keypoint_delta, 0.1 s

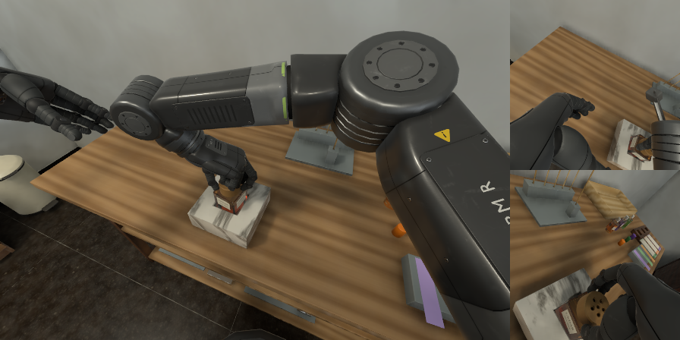R -51 344 288, 0 100 0, 100 0 7, 44, tips 11 17 124, 26 74 126, 7 77 126, -10 43 56, -22 42 50. L -264 189 281, 76 64 -7, 22 -36 -91, 96, tips 15 12 123, 21 -106 124, 4 -106 125, -13 -107 122, -28 -104 102. Base. Head -4 36. Camera 458, 1 72 69, 100 -2 0

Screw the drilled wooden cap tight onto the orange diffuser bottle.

R500500500493500500506500500t502495500i499507500m500505500r500499502l500499501 L500500500
